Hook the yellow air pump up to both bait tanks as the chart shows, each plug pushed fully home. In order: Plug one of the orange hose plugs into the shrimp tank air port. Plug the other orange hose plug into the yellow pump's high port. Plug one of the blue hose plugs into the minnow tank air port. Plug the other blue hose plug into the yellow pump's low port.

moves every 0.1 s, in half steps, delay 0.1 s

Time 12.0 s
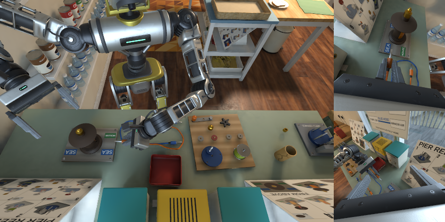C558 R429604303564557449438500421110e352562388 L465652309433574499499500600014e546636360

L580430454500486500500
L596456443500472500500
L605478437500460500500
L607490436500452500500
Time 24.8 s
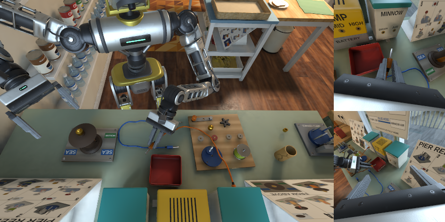C558 R429604302564557449438500421110e352562388 L493654303466570437412500548015e558651381

L543508451500448500500
L537514449500450500500e482488473
L531520441501458498500e494472462
L528522433501468498500e500462458
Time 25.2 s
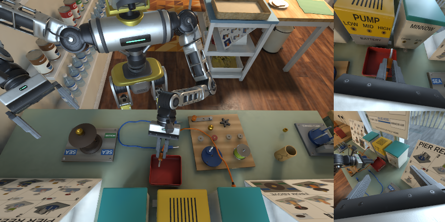C558 R429604303564557449438500421110e352562388 L501656292491570429401500512015e553650377

L518516443500482500500e504462463
L509506457e508464471
L503502473e509472480
L501500485e507482487
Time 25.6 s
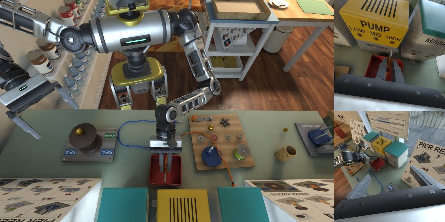C558 R429604302564557449438500421110e352562388 L505659281500570428400500500015e554642369

L500500494e502492494
Le501496498
hold
hold
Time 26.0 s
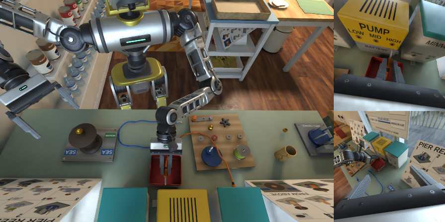C558 R429604302564557449438500421110e352562388 L505659279500570428400500501015e555640367

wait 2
L499498491513496500500e493476478
L499496485523494500500e487456459
L500496483519496500500e488464468
L501500485
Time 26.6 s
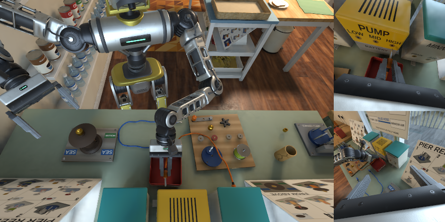C558 R429604303564557449438500421110e352562388 L505658278501576434400500499015e554635363

L502500488
L500498487
L498498487
L499498485
